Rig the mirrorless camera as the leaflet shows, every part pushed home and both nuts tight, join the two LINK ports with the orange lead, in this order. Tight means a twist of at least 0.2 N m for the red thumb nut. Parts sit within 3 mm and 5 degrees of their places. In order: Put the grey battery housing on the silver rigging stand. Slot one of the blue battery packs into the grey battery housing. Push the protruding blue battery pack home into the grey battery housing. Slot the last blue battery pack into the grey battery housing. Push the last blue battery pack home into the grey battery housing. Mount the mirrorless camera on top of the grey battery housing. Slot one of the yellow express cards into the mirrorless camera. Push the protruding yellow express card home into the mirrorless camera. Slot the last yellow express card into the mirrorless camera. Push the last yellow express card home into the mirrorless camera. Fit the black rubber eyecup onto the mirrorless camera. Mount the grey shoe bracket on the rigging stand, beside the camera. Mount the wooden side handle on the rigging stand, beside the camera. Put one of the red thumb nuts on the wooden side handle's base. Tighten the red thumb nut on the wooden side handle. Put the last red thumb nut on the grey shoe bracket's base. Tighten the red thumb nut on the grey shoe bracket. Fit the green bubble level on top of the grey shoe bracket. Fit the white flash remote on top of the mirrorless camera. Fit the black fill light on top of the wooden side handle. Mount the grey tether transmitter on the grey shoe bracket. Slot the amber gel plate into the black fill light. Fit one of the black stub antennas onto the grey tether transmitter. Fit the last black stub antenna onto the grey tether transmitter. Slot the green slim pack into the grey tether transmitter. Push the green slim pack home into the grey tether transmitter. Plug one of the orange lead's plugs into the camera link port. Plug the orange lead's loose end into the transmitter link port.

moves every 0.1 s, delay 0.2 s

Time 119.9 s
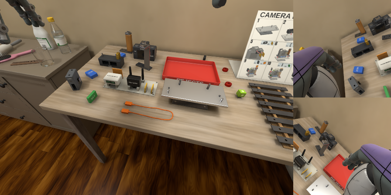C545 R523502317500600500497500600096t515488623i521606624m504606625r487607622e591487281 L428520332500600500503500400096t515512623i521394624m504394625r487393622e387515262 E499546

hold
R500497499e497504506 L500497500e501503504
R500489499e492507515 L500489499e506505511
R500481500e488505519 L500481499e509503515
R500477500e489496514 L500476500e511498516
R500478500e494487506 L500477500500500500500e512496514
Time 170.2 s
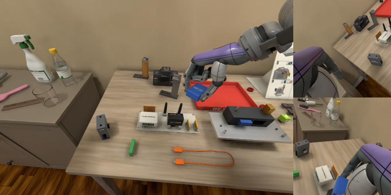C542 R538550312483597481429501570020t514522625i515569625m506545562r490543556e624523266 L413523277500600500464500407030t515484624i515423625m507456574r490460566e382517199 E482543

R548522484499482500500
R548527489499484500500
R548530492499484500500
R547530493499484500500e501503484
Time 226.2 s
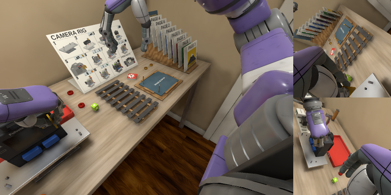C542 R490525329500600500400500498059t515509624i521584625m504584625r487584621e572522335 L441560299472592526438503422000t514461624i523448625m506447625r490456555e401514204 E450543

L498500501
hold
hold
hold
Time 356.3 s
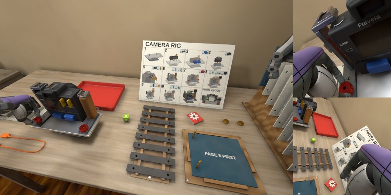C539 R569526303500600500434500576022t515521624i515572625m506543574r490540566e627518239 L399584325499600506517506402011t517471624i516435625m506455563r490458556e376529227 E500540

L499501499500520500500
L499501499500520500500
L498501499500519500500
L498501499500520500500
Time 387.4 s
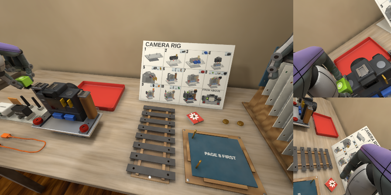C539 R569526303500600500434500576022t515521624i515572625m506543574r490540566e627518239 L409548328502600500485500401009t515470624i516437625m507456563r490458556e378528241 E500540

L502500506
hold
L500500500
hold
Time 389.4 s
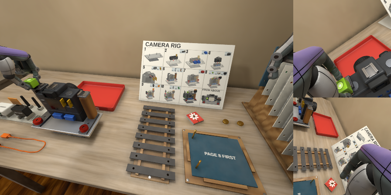C539 R569526303500600500434500576022t515521624i515572625m506543574r490540566e627518240 L409551334502600500484501401010t517471624i516438625m507455563r490457556e379529245 E500540

L500500502
hold
hold
hold
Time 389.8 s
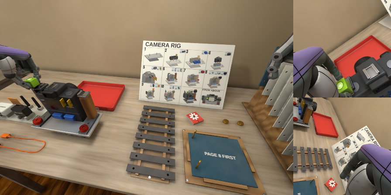C539 R569526303500600500434500576022t515521624i515572625m506543574r490540566e627518239 L409550335502600500484500401010t517471624i516437625m507455563r490457556e379529246 E500540

L501500504t503471489i505527489m499500501
L502500507t505458479i508539478
L502500509t505457477i509540476
L501500507500500499500t505457477i509541476
L501500506i509542475m500500499
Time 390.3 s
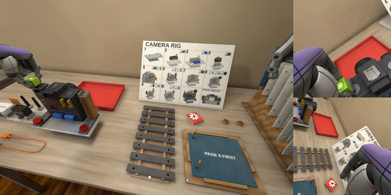C539 R569526303500600500434500576022t515521624i515572625m506543574r490540566e627518239 L409550337502600500484500401008t517469624i515437625m506455563r490457556e380530248 E500540

L501500506
L501500507502500500500
L501501508504500500500
L502501510505500499500
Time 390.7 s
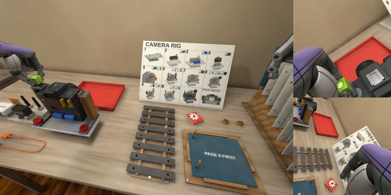C539 R569526303500600500434500576022t515521624i515572625m506543574r490540566e627518240 L410550339503600500484500401008t517470624i516438625m506455563r490457556e380530251 E500540

L502501511505500499500t505455476i508539477
L502501512505500499500
L502501512505500499500
L502501512505500499500
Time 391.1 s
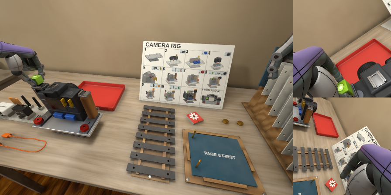C539 R569526303500600500434500576022t515521624i515572625m506543574r490540566e627518240 L410550341504600504484504401011t516475624i516443624m506455562r490457556e380531250 E500540

hold
L502501510
hold
hold
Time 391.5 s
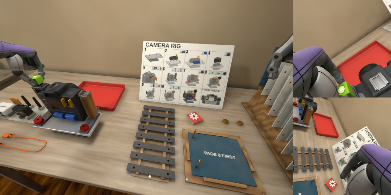C539 R569526303500600500434500576022t515521624i515572625m506543574r490540566e627518240 L410550342504600506484507402013t516479625i517447623m506455562r490457556e380531250 E500540

L502501511
L503501513
L503501514
L503502514
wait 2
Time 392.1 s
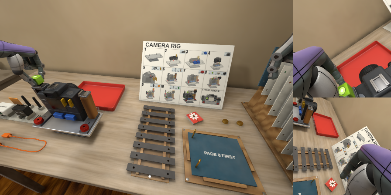C539 R569526303500600500434500576022t515521624i515572625m506543574r490540566e627518240 L410550342504600506484507402014t516481625i517449623m506455562r490457556e381531251 E500540

hold
L502502507502500500500t501468492i503515491
L501501502501500500500t500499500i500499500
L500501499500500500500t500501500
L499501496499501500500t500501500i499499500
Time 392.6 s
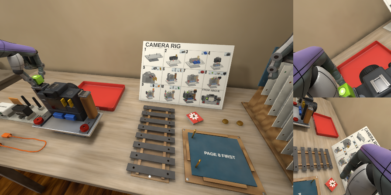C539 R569526303500600500434500576022t515521624i515572625m506543574r490540566e627518240 L410550342503600505484506401016t516483625i517449623m506455562r490457556e381531251 E500540

L499501494498500500500t500501500i499498500
L499501493497500500500t501502500i500498500
L499501494497500500500t500503499i500488501m500501504r500502504e499496498
L499502495497500501500t499498500i499485501r500501505
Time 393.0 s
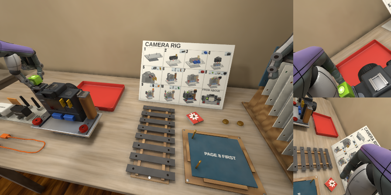C539 R569526303500600500434500576022t515521624i515572625m506543574r490540566e627518239 L410550340503600503484503401021t516485625i516442624m506455562r490457556e380531250 E500540

Lt499495500i499484501m500501508r500501505
Lt499494500i499492501m500501507r500501505
Li499499500m500500506r500501505
Lt499497499i500502500m500500504r500501504
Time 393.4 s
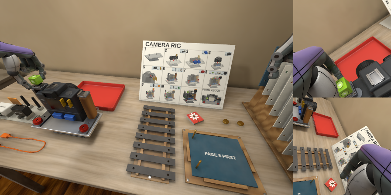C539 R569526303500600500434500576022t515521624i515572625m506543574r490540566e627518239 L409550338503600500483500401026t516482625i515426625m506457570r490459562e380529249 E500540

L500499500
L500494500
L500488500
L500480500
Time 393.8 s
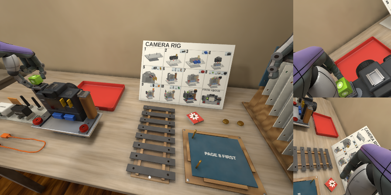C539 R569526303500600500434500576022t515521624i515572625m506543574r490540566e627518239 L409549338503600500484500401022t515479624i515427625m506457574r490460566e380529250 E500540

L500473500
L500465500
L500461500
L501466500
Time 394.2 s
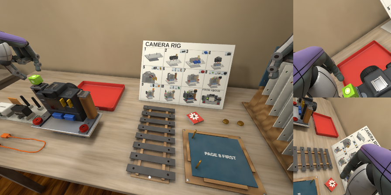C539 R569526303500600500434501576022t515521624i515572625m506543574r490540566e627518239 L409539338503600500484501401022t515479624i515427625m506457574r490460566e382527253 E500540

L500475500
L500487500
hold
hold
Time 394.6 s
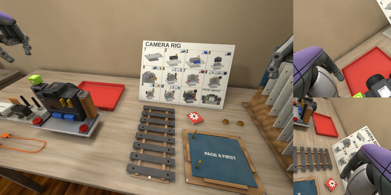C539 R569526303500600500434500576022t515521624i515572625m506543574r490540566e627518239 L410528338503600500483500401022t515479624i515427625m506457574r490460566e384524258 E500540

hold
B500502500
B499505499
B498508498
B497511497
B497515496
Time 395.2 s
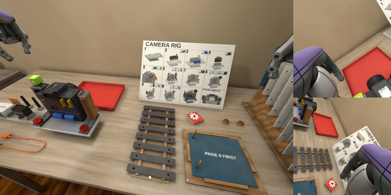C539 R569526303500600500434500576022t515521624i515572625m506543574r490540566e626518239 L410528338502600500483500401022t515479624i515427625m506457574r490460566e383524258 E500540

B496519495
B495522495
B495525494
B494527494
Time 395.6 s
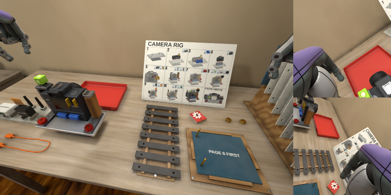C539 R569526303500600500434500576022t515521624i515572625m506543574r490540566e625518239 L410528338502600500484500401022t515479624i515427625m506457574r490460566e383524258 E500540

B494530493
B493532492
B493533491
B492536491
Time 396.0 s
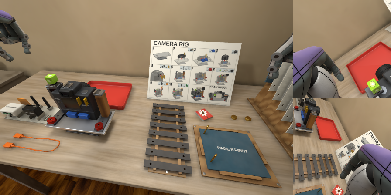C539 R569526303500600500434500576022t515521624i515572625m506543574r490540566e625518239 L410528338503600500483500401022t515479624i515427625m506457574r490460566e382524258 E500540

B492537491
B492538491
B492540490
B492541490
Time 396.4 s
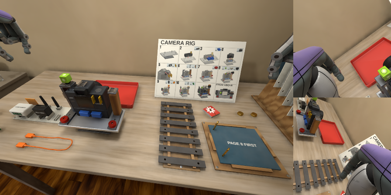C539 R569526303500600500434500576022t515521624i515572625m506543574r490540566e625518239 L410528338503600500483500401022t515479624i515427625m506457574r490460566e382524258 E500540

L499500500 B491541490
B491541490
B491540490
B492540490
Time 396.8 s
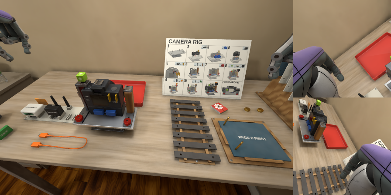C539 R569526303500600500434500576022t515521624i515572625m506543574r490540566e625518238 L410528338503600500483500401022t515479624i515427625m506457574r490460566e382524258 E500540

B492540490
B492539491
B492538491
B492536491
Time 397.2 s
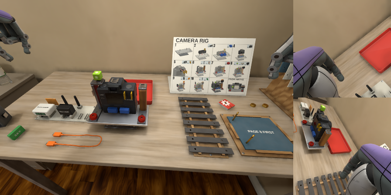C539 R569526303500600500434500576022t515521624i515572625m506543574r490540566e625518238 L410528338503600500483500401022t515479624i515427625m506457574r490460566e382524258 E500540

B493534492
B493531493
B494530493
B494528493
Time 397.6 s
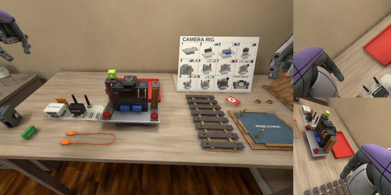C539 R569526303500600500434500576022t515521624i515572625m506543574r490540566e625518239 L410528338503600500483500401022t515479624i515427625m506457574r490460566e383524258 E500540

B495524494
B495521495
B496518495
B497515496
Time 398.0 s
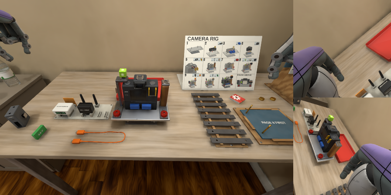C539 R569526303500600500434501576022t515521624i515572625m506543574r490540566e626518239 L410528338503600500483500401022t515479624i515427625m506457574r490460566e383524258 E500540

B498512497
B498508498
B499505499
hold
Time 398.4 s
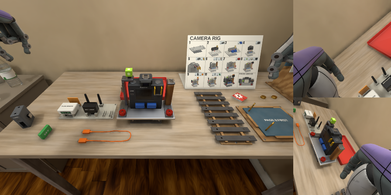C539 R569526303500600500434501576022t515521624i515572625m506543574r490540566e627518239 L410528338503600500483500401022t515479624i515427625m506457574r490460566e384524258 E500540

hold
hold
hold
hold
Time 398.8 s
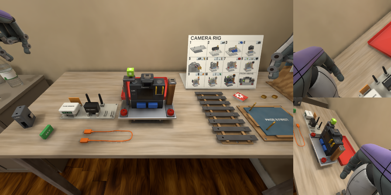C539 R569526303500600500434501576022t515521624i515572625m506543574r490540566e627518239 L410528338503600500483500401022t515479624i515427625m506457574r490460566e384524258 E500540

hold
Lt500502501i500497501m500500503
Lt500511502i501487502m499499516
Lt500523501i502477501m498482538
Lt500528499i506475499m498449547
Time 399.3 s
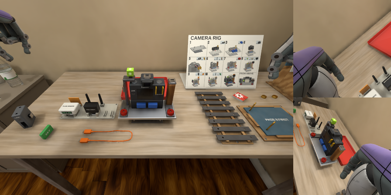C539 R569526303500600500434500576022t515521624i515572625m506543574r490540566e627518239 L410528338503600500483500401024t515480625i515425626m506457576r490460566e384524258 E500540

Lt500523497i505482497m499444534
Li506489497m502457513
Lm502478500
hold
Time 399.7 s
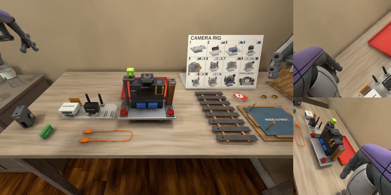C539 R569526303500600500434500576022t515521624i515572625m506543574r490540566e627518239 L409528338503600500483500401091t515509624i521399626m504408626r490460566e384524258 E500540

Li501496499
hold
L500505501t500491501i500503500m500505500
L501516504502498500500t500485502i500511501m500510500
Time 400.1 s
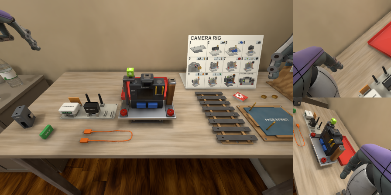C539 R569526303500600500434500576022t515521624i515572625m506543574r490540566e627518239 L410528338503600500483500401096t515512623i523396625m506394625r490460566e384524258 E500540

L502531507504497500500t500485501i500513501m500512500
L504544510506495500500t500489500i500511500m500512500
L504553513507494500500t500496500i500503500m500511500
L505557514508494500500t500497500i500503500m501505500
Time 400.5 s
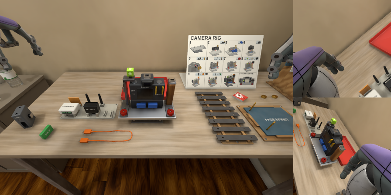C539 R569526303500600500434500576022t515521624i515572625m506543574r490540566e627518239 L410536340502600504486504401077t515497625i523407626m506404625r490460566e382528254 E500540

L505556513508495500500t500497500i500499500m501500500
L505556513508494500500t501484499i500506500m500504500r500500499
L504555513507494500500t500499500i500502500m500502500r500500501
L503551510506495500500t500491500i500505500m500507500r500500499e501511499
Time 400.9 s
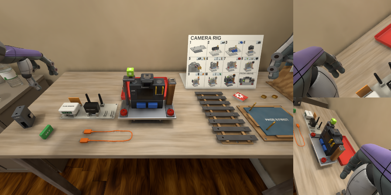C539 R569526303500600500434500576022t515521624i515572625m506543574r490540566e627518239 L412560347501599515495515401067t515492625i523410626m507411625r490460566e380535249 E500540

L503543507504497500500t500508500i501500500m500499500r500500501e501509500
L501530503m500499500
L500518501t500507500i500499500
L500507500
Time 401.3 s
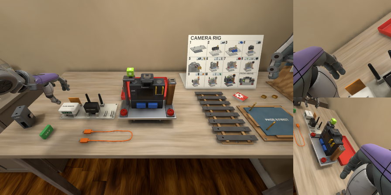C539 R569526303500600500434500576022t515521624i515572625m506543574r490540566e627518239 L413579351500598522501522402058t515488625i524414626m506415625r490460566e381539248 E500540

hold
hold
hold
hold
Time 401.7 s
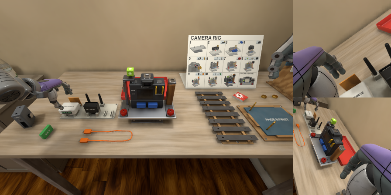C539 R569526303500600500434500576022t515521624i515572625m506543574r490540566e627518239 L413582351500598522501522402064t515493625i524414626m506414625r490460566e381539248 E500540

hold
L500499501
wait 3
L500506500
L500512500
L500518500
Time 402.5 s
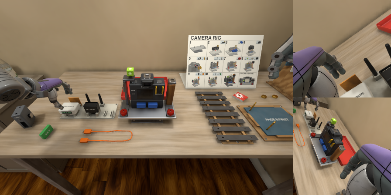C539 R569526303500600500434500576022t515521624i515572625m506543574r490540566e627518239 L413582351500598522501522402064t515493625i524414626m506414625r490460566e381539248 E500540

L501520500501500500500
L501520500
L500517500
L499512500
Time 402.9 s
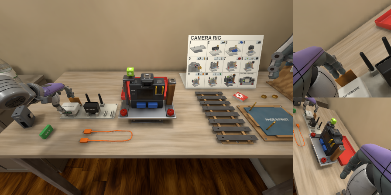C539 R569526303500600500434500576022t515521624i515572625m506543574r490540566e627518239 L413590351500597523501523403064t515493625i524414626m506414625r490460566e381542248 E500540

L500508500
L500504500
hold
hold
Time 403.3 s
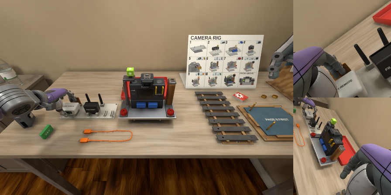C539 R569526303500600500434500576022t515521624i515572625m506543574r490540566e627518239 L413594351500597523501523403064t515493625i524414626m506414625r490460566e381543249 E500540

Lt500497500i500501500m500503500
L500500500t500495500i500504500m500505500
Lm500505500
Lt500496500i500504500m500505500
Lt500496500i500504500m500505500
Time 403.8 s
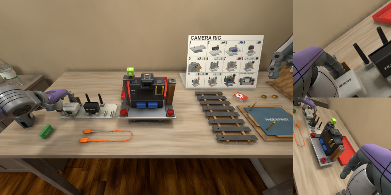C539 R569526303500600500434500576022t515521624i515572625m506543574r490540566e627518239 L413594351500597523501523403057t515489625i524417626m506418625r490460566e381543248 E500540

Lt500501500i500504500m500505500
Li500505500m500499500
Lt500499500i500501500m500501500
Lt501487499i500504499m500505499r500500498
Lt501475496i499509498m500511497r500500497
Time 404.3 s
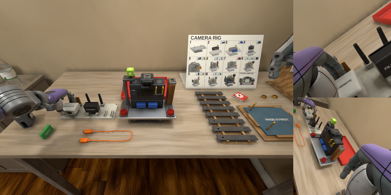C539 R569526303500600500434500576022t515521624i515572625m506543574r490540566e627518239 L413594351500597523501523403054t515490625i524421626m506420626r490460566e381543248 E500540

Lt502469494i499514498m499514496
Lt502471494r500500497
Lt502470493i499515497m499516496r500500497
Lm500516496
Lr500500497
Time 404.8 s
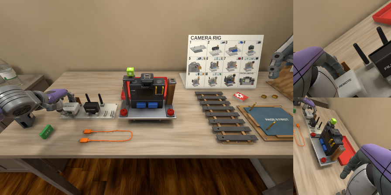C539 R569526303500600500434500576022t515521624i515572625m506543574r490540566e627518239 L413594351500597523501523403050t515486624i524422625m506422625r490459563e381543248 E500540

L500499500
L500493500
L501484500i499514498r500499497
L508473496
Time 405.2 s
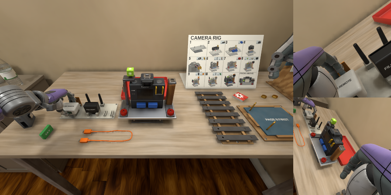C539 R569526303500600500434501576022t515521624i515572625m506543574r490540566e627518239 L413593351500597523501523403049t515487624i524422625m506422625r490459559e381543248 E500540

L517466490
L526462484r500499499
L533463480
L537463478499500500500e501491506
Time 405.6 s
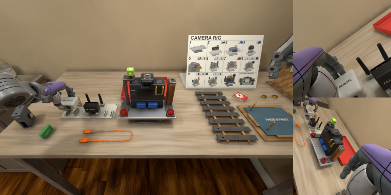C539 R569526303500600500434501576022t515521624i515572625m506543574r490540566e627518240 L420581347500597523501523403049t515487624i524422625m507422625r490458557e381540248 E500540

L539463477
L538464478
L538463478
L538462478
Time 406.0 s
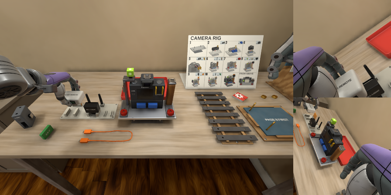C539 R569526303500600500434501576022t515521624i515572625m506543574r490540566e627518239 L435566338500597522501522403049t515487624i524422625m507422625r490458556e381537251 E500540

L539464479
L542467482499500501500e522491540
L546471487e529489546
L551477495e537490550
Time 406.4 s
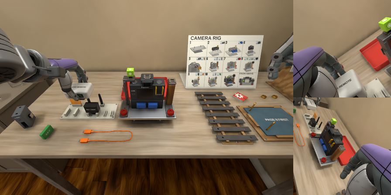C539 R569526303500600500434501576022t515521624i515572625m506543574r490540566e627518240 L451551330499598522501522403049t515487624i524422625m507422625r490458556e387535264 E500540

L555484502499501500500e545491550
L556491509e550492546
L556496514499500500500e548486538
L556499516e549483532
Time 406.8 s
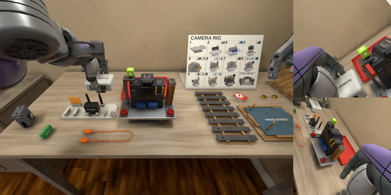C539 R569526303500600500434501576022t515521624i515572625m506543574r490540566e627518239 L473544330499598521501521402049t515487624i524422625m507422625r490458556e404531284 E500540

L554499517e547485526
L549500519500500500500
L543500521
L526500520
